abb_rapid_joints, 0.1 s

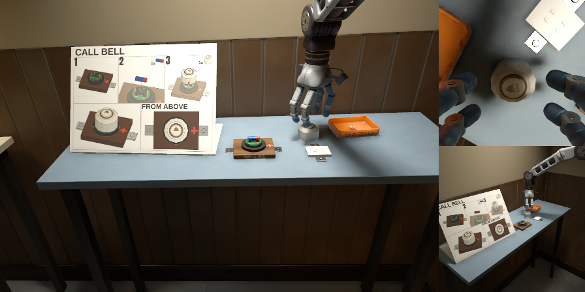R joints -9 58 67 0 55 -122, 950 115 70, 0 0 -100, -66 75 0, 66, tips 18 -41 147, 18 41 147, -18 41 147, -18 -41 147. Torso joints 479. Camera 121 320 456, 86 6 -50, 4 -100 -5
MoveAbsJ [-9.3,57.7,66.7,-0.2,55.5,-121.7], vmax, fine, tool0;
g_MoveTo 65.9;
Set_thumb [18.3,-41.1,146.6];
Set_index [18.4,40.9,146.8];
Set_middle [-18.4,40.7,146.5];
Set_ring [-18.4,-40.9,146.9];
Set_torso [478.5];

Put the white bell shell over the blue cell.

MoveAbsJ [-9.6,60.5,65.9,-0.2,53.5,-118.9], vmax, fine, tool0;
g_MoveTo 60.6;
Set_thumb [18.3,-37.1,146.6];
Set_index [18.4,36.9,146.8];
Set_middle [-18.4,36.7,146.5];
Set_ring [-18.4,-36.9,146.9];
